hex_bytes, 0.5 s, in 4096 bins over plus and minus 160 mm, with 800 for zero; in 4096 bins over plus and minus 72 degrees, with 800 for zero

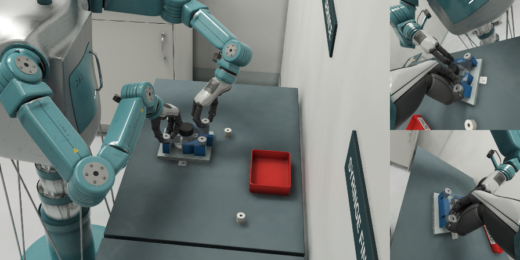R -81 991 1272, -1 100 -1, 70 1 71, 17, tips 16 31 124, 24 63 125, 6 62 124. L 35 991 1348, 1 100 1, 75 -1 66, 17, tips 15 -32 124, 25 -63 125, 7 -63 125. Base. Camera 1062, 0 61 80, 100 0 0

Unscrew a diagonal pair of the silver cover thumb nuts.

7FA7FD7FC7FC7FA2B7FA18008008008008008008008008008018017FA7FA7FE2A6FA8800800800800800800800800800800800800
